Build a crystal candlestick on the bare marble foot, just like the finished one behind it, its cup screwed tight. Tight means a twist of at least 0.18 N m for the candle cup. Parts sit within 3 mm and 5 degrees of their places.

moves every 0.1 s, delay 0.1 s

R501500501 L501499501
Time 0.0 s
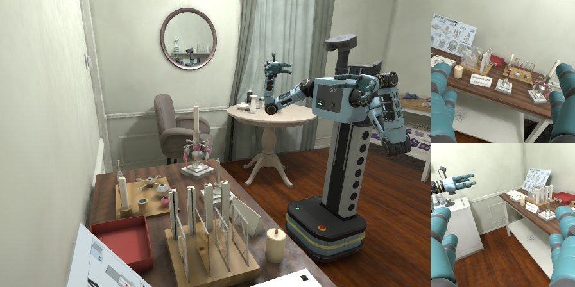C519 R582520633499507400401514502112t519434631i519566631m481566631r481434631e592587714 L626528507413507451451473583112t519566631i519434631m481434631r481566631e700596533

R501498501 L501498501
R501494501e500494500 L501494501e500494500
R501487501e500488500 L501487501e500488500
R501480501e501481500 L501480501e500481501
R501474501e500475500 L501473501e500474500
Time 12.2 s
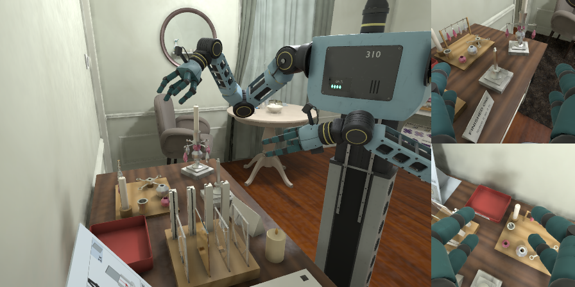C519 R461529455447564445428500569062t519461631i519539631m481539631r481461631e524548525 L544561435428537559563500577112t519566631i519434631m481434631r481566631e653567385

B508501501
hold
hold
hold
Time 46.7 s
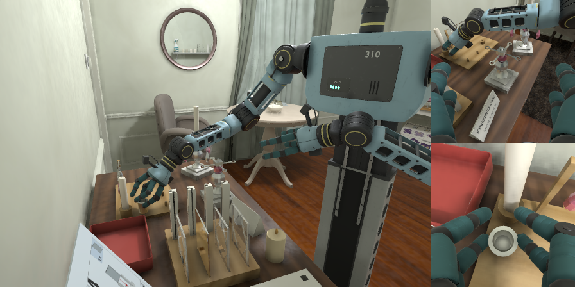C519 R433613441439566456441499581012t519485628i519513628m481522631r481477631e526558510 L543561433428537559563500578112t519566631i519434631m481434631r481566631e652567383

Rt500507498i500488495m500477491r500525490
Rt500489505i500516507m500499501r500502501
Rt500489505m500498501r500503501
hold
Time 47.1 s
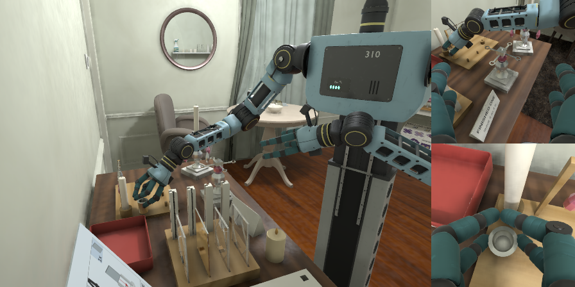C519 R433613441439566456441499581006t519486629i519508627m481523631r481477631e526558510 L543561433428537559563500578112t519566631i519434631m481434631r481566631e652567383

Rr500505499
Rm500495499r500506499
Rr500507498
Rm500494498
R501492500m500493498r500507498
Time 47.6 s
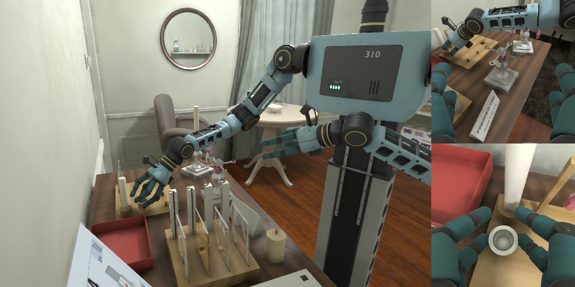C519 R434613441439566456441499581024t519480631i519520631m481523632r481477632e526558510 L543561433428537559563500578112t519566631i519434631m481434631r481566631e652567383

R501480500r500508498e497494508
R504468501500498500500m500492498
R510460503500496500500r500509498
R521457508500492500500m500491497r500509497
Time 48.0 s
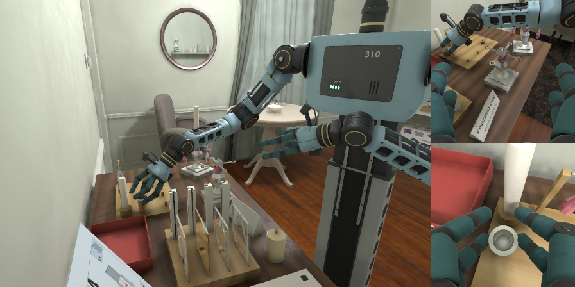C519 R434608441439566456441499581024t519480631i519520631m481523632r481477632e526557512 L543561433428537559563500577112t519566631i519434631m481434631r481566631e652567383

R536455514500486500500r500510497
R549455519500481500500m500490497
R559455521500477500500m500490497r500511497
R564457521500475500500m500489497r500511496
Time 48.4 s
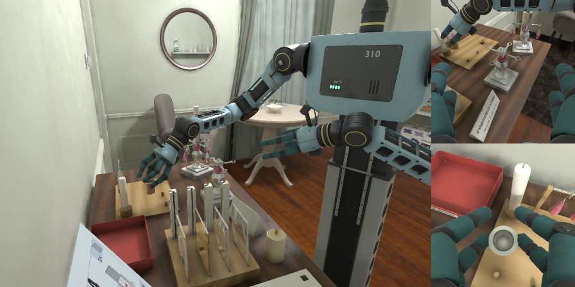C519 R445593446446566448430499571024t519480631i519520631m481523631r481477632e529546532 L543561433428537559563500577112t519566631i519434631m481434631r481566631e652567383

R566459520500474500500
R567461520500474500500m500488497r500512496e535465541
R567464521501474499500e550490527
R568466523501475500500r500513496e563514512
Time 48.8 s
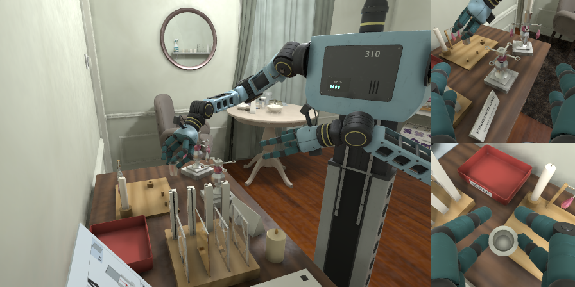C519 R463581453460566436415498552024t519480631i519520631m481523631r481477631e535535544 L543561433428537559563500577112t519566631i519434631m481434631r481566631e652567383

R569469524500475500500m500487496e569527499
R567474524500476500500e566527492
R562481521500478500500m500486496r500514496e557523487
R549492517500482500500e545520484
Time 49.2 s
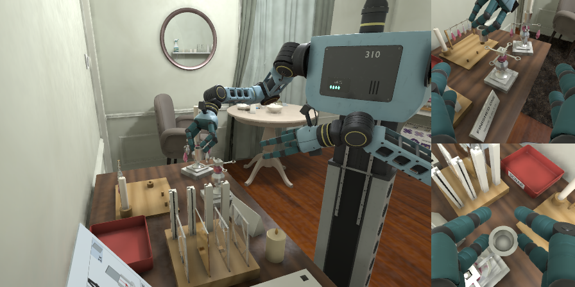C519 R485571460478567429404498528025t519480631i519520631m481523631r481477631e557540547 L543561433428537559563500577112t519566631i519434631m481434631r481566631e652567383

R534505511500487499500m500485496r500515496e531517485
R519512506
hold
Rm500485495r500516495
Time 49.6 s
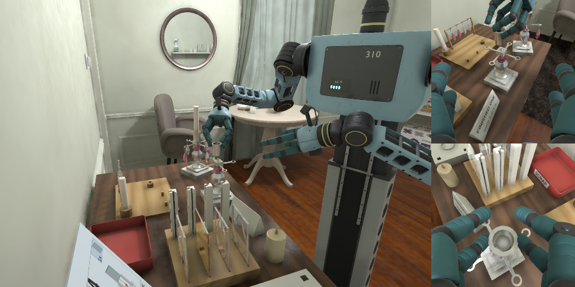C519 R498571465490567426401498511025t519480631i519520631m481522631r481477632e570546542 L543561433428537559563500577112t519566631i519434631m481434631r481566631e652567383

Rm500484495r500517495
hold
hold
R502502500m500483495r500518494
R502504500501500500500
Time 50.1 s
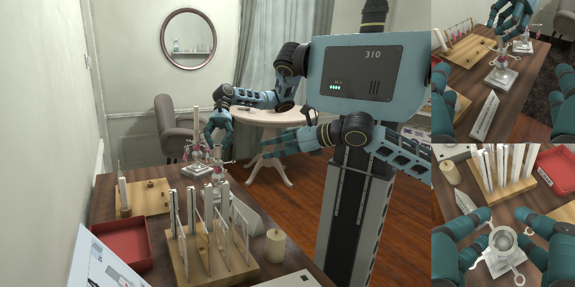C519 R499572465491567426401499511025t519480631i519520631m481522631r481477632e570546542 L543561433428537559563500578112t519566631i519434631m481434631r481566631e652567383

R502507500
R502508500m500482494r500519494
R502507500r500519493
Rr500520493
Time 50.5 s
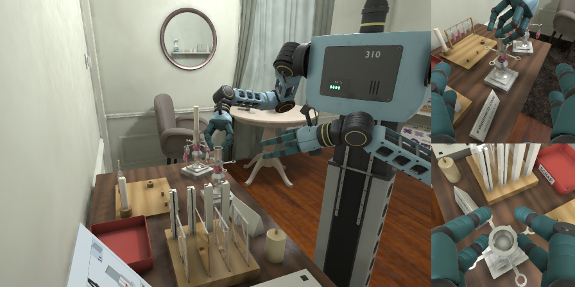C519 R499574465491567427401498511025t519480631i519520631m481522632r481478632e570547542 L543561433428537559563500578112t519566631i519434631m481434631r481566631e652567383

Rm500481494
Rr500520493
Rm500480493
Rr500521493
Rt500490500i500510500m500490495r500511495
Rm500492495r500509495
Rm500493496r500507495
